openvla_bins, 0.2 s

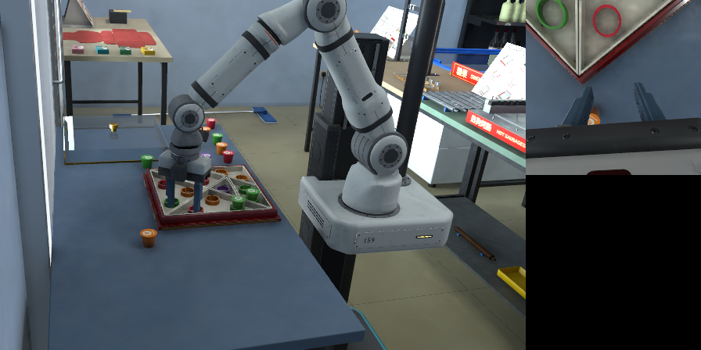R -185 67 1333, -8 91 41, 96 18 -21, 54. Base. Camera 1478, 9 -91 -40

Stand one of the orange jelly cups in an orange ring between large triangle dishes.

104 138 109 128 128 128 125 128 128 128
